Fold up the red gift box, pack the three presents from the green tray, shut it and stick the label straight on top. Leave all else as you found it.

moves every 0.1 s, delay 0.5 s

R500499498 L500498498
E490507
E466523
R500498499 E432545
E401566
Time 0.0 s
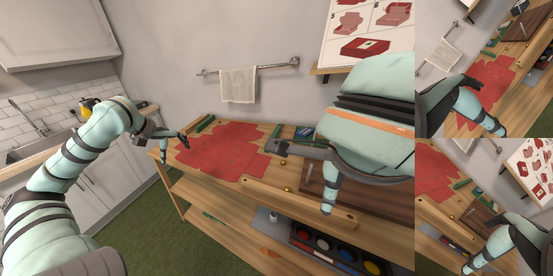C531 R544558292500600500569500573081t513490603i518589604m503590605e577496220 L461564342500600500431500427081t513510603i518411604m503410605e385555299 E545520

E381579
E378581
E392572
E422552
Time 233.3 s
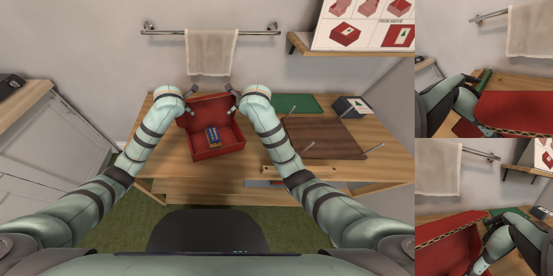C555 R530598361461584538571501571073t509478598i518589604m505539601e571606283 L475598358539584539573498431081t509521598i520398598m504457602e431605284 E500550

Rt500501500m500501501 Lm500502499
Rt500501500m499499500 Lt500502499m500497501
R499498499500499500500t501500500m499497500 Lt501501499m499493502
R502498502501495499500t500499500 L497498494501501501500t502501499
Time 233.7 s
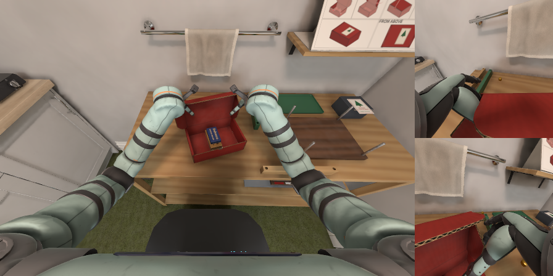C555 R533598362458584534562499579073t510479599i518589604m505540600e577605283 L475597357538584539572500431074t510516601i520398598m504462600e431605283 E500550

R504498506502490499500m500497499 L494498488502501502500t501500500m500496501
R504498506503486499500i500502499m500498499 L494499482503502504500t499498501m501500500
R503498503503489499500t500501500m500500499 L496499486502502503500m501502500
Rt500501500m500501500
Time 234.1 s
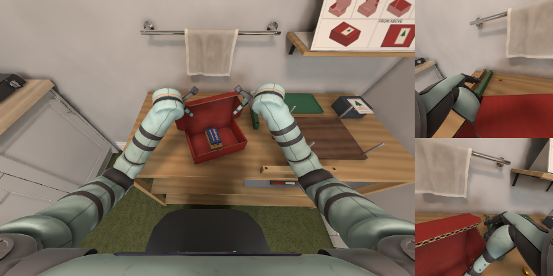C555 R534598362456584532556498583073t510480598i518589604m504542601e582603283 L475597356538584540572501431076t509519599i520398598m503462600e431606283 E500550

Rt500501500
Rt500499500
R499498499500499500500 L500499498
R499499500502492499500 L501499492502503502500
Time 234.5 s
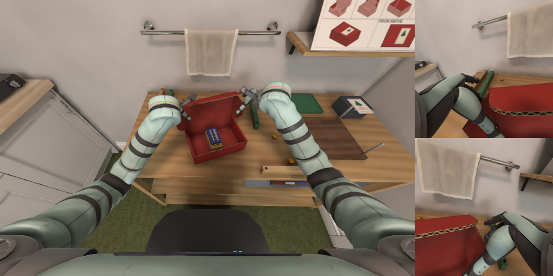C555 R535598365453584528543495590072t510480599i518589604m504539601e587601283 L473597351535584542570506429078t509518600i520398598m503458601e428608280 E500550

R500499500504486498500t500501500 L502499486504506504500
R499499499504487499500t500501500 L503499487503506504500
R498498498504489499500t499502501 L505498492502505503500
R496498496504487499500 L508499494503506503500m500501499
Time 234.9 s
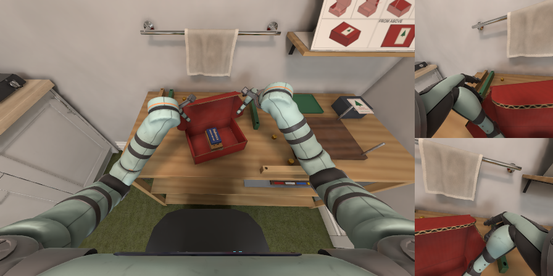C555 R535598365452584527541494591072t510480599i518588604m504540601e588601283 L472597351535584542570506429076t509517600i520398598m504460601e428608279 E500550

R494499495505484499500 L510499495504508503500m501502498
R493499494506485500500 L512500495504509503500
R493499493506487500500 L512500496503510502500m501503498e486492505
R494501491505489500500 L511501495503510502500m500502499e485492504
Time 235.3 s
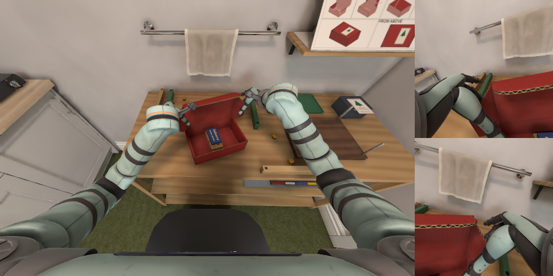C555 R534598365449583522523488597071t510481599i518588604m504540601e593599281 L474597346534584543563513424076t509517600i520398598m504459601e424609277 E500550

R496502490504490500500 L509502493503509501500m499501501e486494501
R499503488503491500500 L508504489503509501500t501499501e486496498
R499506486503491501500i502502499 L508507487502509502500e485496496
R499508485503491500500i502501500m500499500 L507509487502510502500e484495495
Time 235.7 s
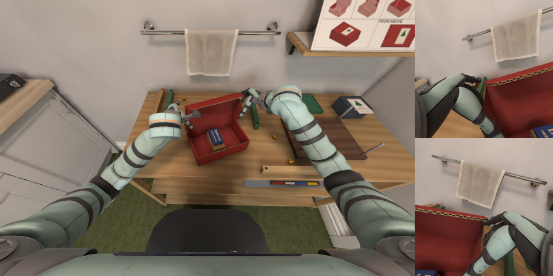C555 R532598363446582518503481598070t509482600i518589604m504541601e597598280 L478598345535583543554520418076t509517600i520398598m505460600e421608277 E500550

R499510484502491499500 L506511487501511502500
R499513484501491498500 L504513487500512502500m500498503
R500513486500492498500 L502511488500511501500m500494504
R498508490500494499500m500501500 L501507492500507500500m501491505
